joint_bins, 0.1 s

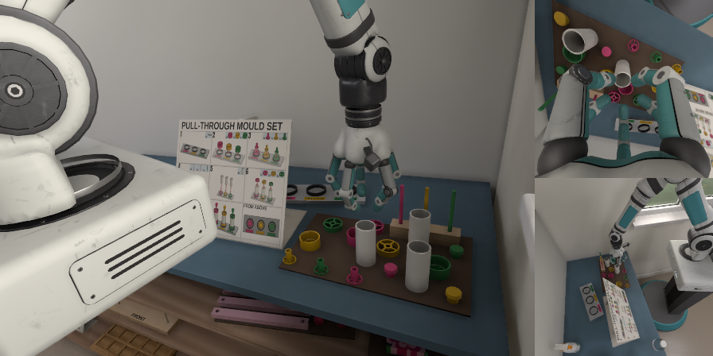R joints 11 33 118 0 29 -83, 504 -84 161, -1 0 -100, 30 96 0, 46, tips 0 -32 145, 29 -9 144, 18 24 144, -18 24 144, -29 -9 144. Torso joints 684. Base. Camera -2 -375 495, 61 67 -42, 68 -72 -13

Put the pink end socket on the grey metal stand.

123 136 120 127 127 131 86 128 125 130 133 127 130 131 132 130 125 132 130 123 127 130 128 128 128 128
